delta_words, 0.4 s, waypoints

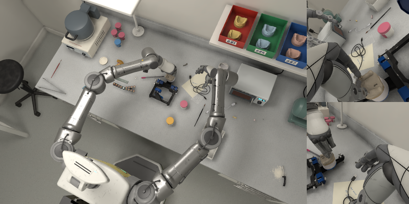R 115 1428 594, -44 89 -14, -22 4 97, 82, tips 11 2 134, 25 100 136, 7 100 135, -11 100 132. L -68 1490 670, 10 98 17, -89 1 45, 15, tips 15 -28 134, 16 -71 135, 7 -47 78, -11 -43 69. Base. Camera 1599, -11 95 31, 99 12 0

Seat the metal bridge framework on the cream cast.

R right 1 down 2 away 3 tipaway 0 open 1t500500500i500500500m500500500r500500500 L left 1 down 7 away 2 tipleft 1 close 15t502485497i501511498m500500495r500500496 B500500500
